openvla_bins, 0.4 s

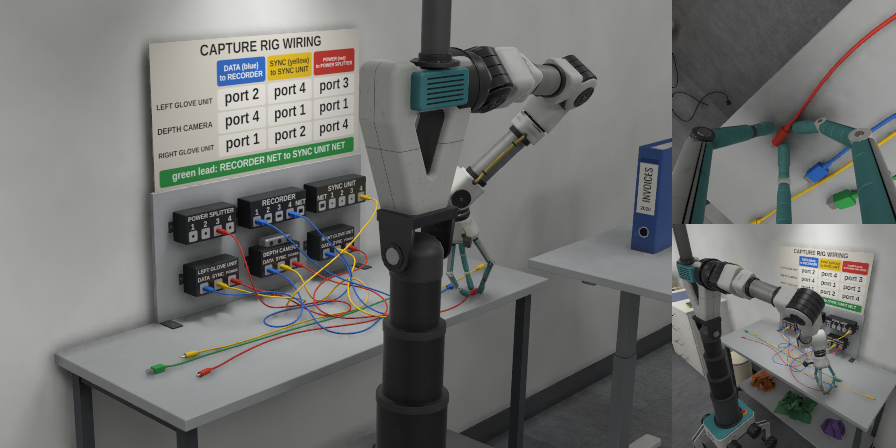R 343 163 2589, 22 89 39, -88 1 47, 24, tips 0 -19 200, 16 9 199, -16 9 199. Base. Camera 843, 1 -97 -26

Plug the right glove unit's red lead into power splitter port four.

130 136 130 128 128 128 37 128 128 128 129 128 129 128 128 128 128 128 128
